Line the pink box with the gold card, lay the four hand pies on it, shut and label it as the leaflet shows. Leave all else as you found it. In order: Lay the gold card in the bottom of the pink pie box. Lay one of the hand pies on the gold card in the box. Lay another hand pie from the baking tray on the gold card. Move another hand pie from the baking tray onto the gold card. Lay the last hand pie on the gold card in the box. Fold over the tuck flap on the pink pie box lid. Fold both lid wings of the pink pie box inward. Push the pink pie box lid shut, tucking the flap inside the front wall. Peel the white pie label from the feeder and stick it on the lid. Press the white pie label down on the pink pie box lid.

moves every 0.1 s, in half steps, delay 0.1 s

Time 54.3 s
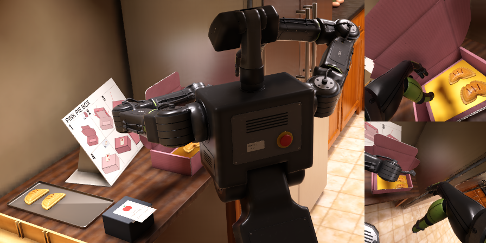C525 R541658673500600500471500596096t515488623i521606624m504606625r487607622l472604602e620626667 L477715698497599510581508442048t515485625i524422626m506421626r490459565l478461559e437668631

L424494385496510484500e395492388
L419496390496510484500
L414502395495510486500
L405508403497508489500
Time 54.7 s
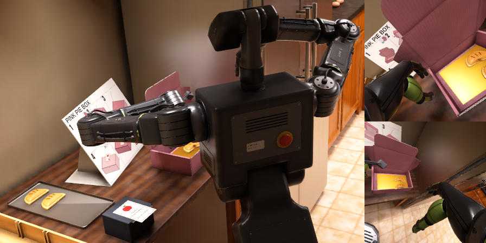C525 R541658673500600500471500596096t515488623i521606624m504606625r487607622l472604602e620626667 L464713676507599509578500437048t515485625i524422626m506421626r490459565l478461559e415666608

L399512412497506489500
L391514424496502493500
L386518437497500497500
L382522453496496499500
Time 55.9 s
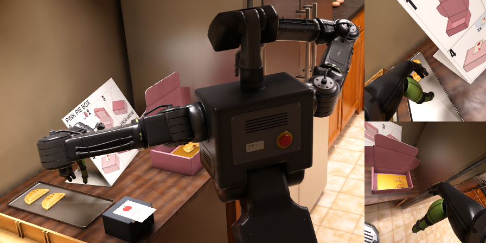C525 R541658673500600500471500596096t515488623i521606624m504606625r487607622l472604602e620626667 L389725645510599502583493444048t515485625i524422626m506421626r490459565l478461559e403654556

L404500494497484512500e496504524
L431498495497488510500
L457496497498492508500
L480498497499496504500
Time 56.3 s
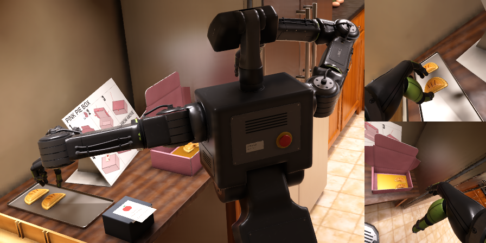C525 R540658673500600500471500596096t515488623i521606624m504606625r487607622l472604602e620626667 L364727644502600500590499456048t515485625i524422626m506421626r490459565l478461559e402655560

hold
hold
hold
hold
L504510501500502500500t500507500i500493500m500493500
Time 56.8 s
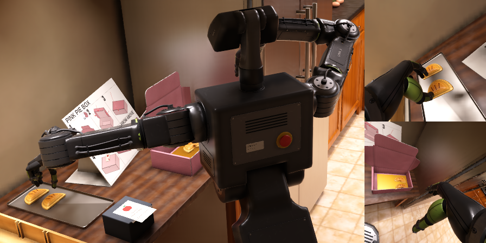C525 R541658673500600500471500596096t515488623i521606624m504606625r487607622l472604602e620626667 L361727643500600500591500458048t515485625i524422626m506421626r490459565l478461559e402655561

L506524502501506502500t500508500i500492500m500492500
L506540502501508502500
L506548500501508502500
L504546501501506502500
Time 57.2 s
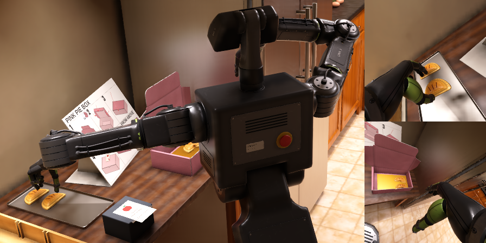C525 R541658673500600500471500596096t515488623i521606624m504606625r487607622l472604602e620626667 L362732644499600500589501454062t515492625i524415626m506414626r490459565l478461559e402657562

L504540499
L504530499500502500500
L502518499
L502508499
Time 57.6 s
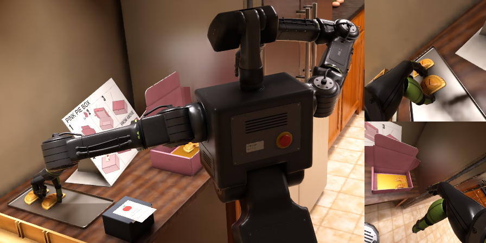C525 R541658673500600500471500596096t515488623i521606624m504606625r487607622l472604602e620626667 L362741644499600501588502452064t515493625i524414626m506413626r490459565l478461559e403660564

hold
hold
hold
L502500499t500489500i500511500m500512500
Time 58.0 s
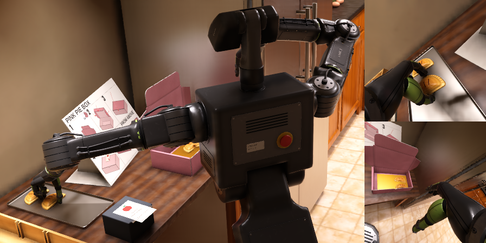C525 R541658673500600500471500596096t515488623i521606624m504606625r487607622l472604602e620626667 L362742644499600501587501452064t515493625i524414626m506413626r490459565l478461559e403660565

L502498499
Li500511500m500512500
Lt500490500i500506500
Lt500500499i500502499m500501499
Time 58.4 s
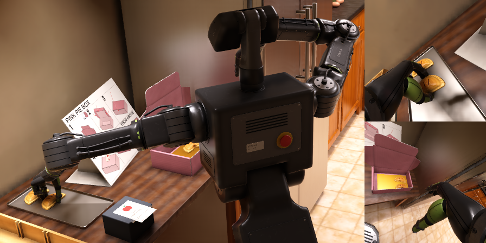C525 R541658673500600500471500596096t515488623i521606624m504606625r487607622l472604602e620626667 L362742644499600501587501451046t515486625i524425626m506425626r490459565l478461559e403660565

Lt501495499i500504499m500504499r500500499l501500499
Lt501495499i500504499m500505499r500500497l501500498
hold
Lr500500497l500500498
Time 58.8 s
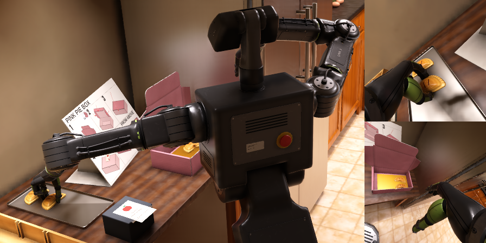C525 R541658673500600500471500596096t515488623i521606624m504606625r487607622l472604602e620626667 L362742644499600501587501452041t515484624i524429625m506428625r490459564l479461558e403660565

Lt500495500i500502500r499500497l500500498
Lm500502500l500500498
Lt500495500i500502500r500499498l500499498
Lt500494500i500503500m500502500r500499499
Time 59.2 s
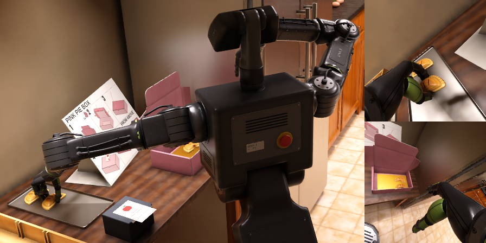C525 R541658673500600500471500596096t515488623i521606624m504606625r487607622l472604602e620626667 L362742644499600501587501451037t515482624i524431625m506430625r490459561l479460555e403660565

L501496498m500503500
L501484498t500494499i499503500
L501468498t500494499i499503500m500503500
L502444499t500496499m500503499
L504428499r500500501l500500501
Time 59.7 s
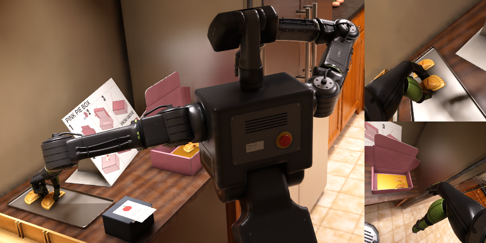C525 R540658673500600500471500596096t515488623i521606624m504606625r487607622l472604602e620626667 L362739644499600501587501452031t515478624i523433625m506432625r490459560l479459554e402659563

L504432501t500498500i500502500
L502450499t500499500m500501500r500500502l501501502
L502474501
Lr500501502
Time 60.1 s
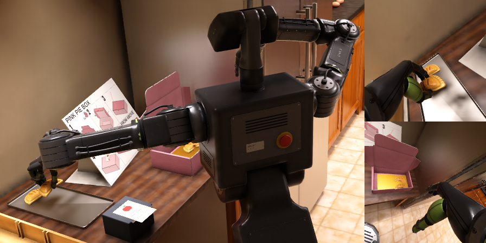C525 R541658673500600500471500596096t515488623i521606624m504606625r487607622l472604602e620626667 L362727644498600501587502452030t515478624i523434626m506433625r490459561l478460556e402655560

Lm500502500l500500501
L502496499r500500502l500500501
Ll500500501
Lr500500501
Ll500500501
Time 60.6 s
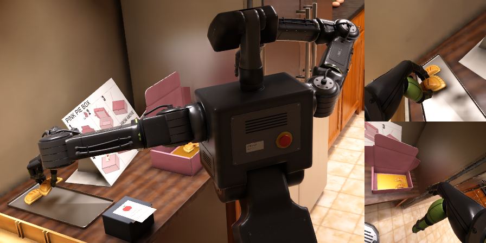C525 R541658673500600500471500596096t515488623i521606624m504606625r487607622l472604602e620626667 L362726644499600501587501452029t515479624i523434626m506434626r490459564l479460558e402655560

L501496496
hold
L502496499
Lr500500501
hold
L513494499
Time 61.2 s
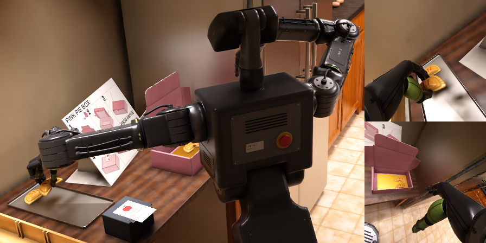C525 R541658673500600500471500596096t515488623i521606624m504606625r487607622l472604602e620626667 L362726644499600501587501452029t515479624i523434626m506434626r490460565l478460558e402655559

L530492497501500498500
L555490494502500494500
L584484495503502490500
L608478497501504488500
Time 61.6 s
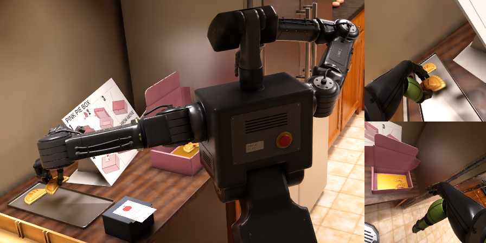C525 R541658673500600500471500596096t515488623i521606624m504606625r487607622l472604602e620626667 L371725643502600501587499451029t515479624i523434626m506434626r490460565l478460558e403654557

L622474499501504488500
L629472504501502488500
L630468509499502487500
L631466513499502487500
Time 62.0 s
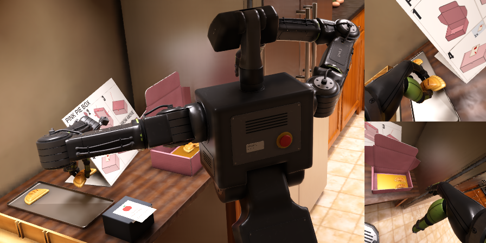C525 R541658673500600500471500596096t515488623i521606624m504606625r487607622l472604602e620626667 L393720644509600503586494450029t515479624i523434626m506434626r490460565l478460558e403653554

L629464519499502489500e494508546
L629466527498504491500e494508564
L628466533498504491500e499518584
L626470541498502493500e504520604
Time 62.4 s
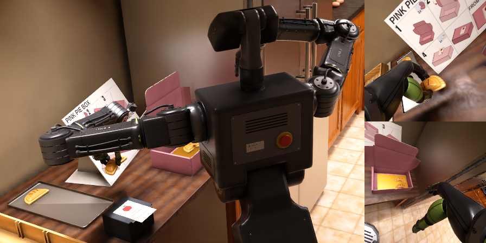C525 R541658673500600500471500596096t515488623i521606624m504606625r487607622l472604602e620626667 L424712648516599502584487448029t515479624i523434626m506434626r490460565l478460558e402654563

L624474549497502495500
L619480558497502497500
L617488566496500499500
L613498575495500503500
